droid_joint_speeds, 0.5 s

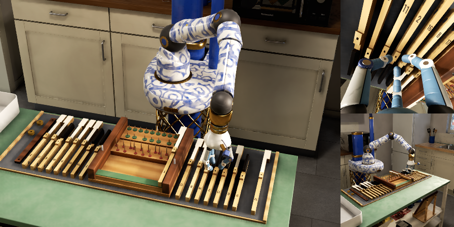R joints -59 56 -44 84 40 58 96, 518 278 64, 1 -4 -100, -1 -100 4, 25, tips 0 -21 146, 18 10 147, -18 10 147. Torso joints 518. Base. Camera 1909 507 1197, -80 -23 -55, -27 96 1

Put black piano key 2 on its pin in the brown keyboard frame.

[0.08, 0.03, 0.09, 0.03, 0.09, -0.10, -0.09, 0.82, 0.000, 0.000, 0.000, 0.000, 0.000, 0.000, 0.000, 0.000, 0.000, 0.000, 0.000, 0.000, 0.000]
